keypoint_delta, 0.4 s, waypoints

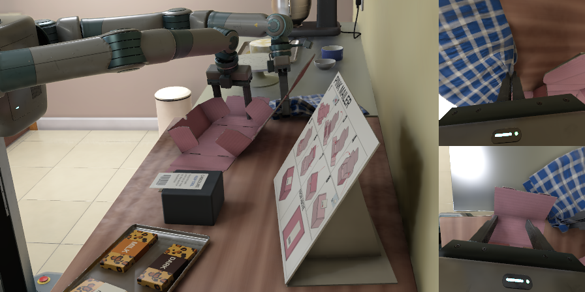R 13 602 1726, 9 96 26, 95 0 -32, 79. L 168 592 1696, 4 96 -28, -9 -27 -96, 4. Base. Camera 619, -2 38 93, 100 6 0

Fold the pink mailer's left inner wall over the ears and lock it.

R501471496492500496502501497 L509505515504501505503498496 B500500500
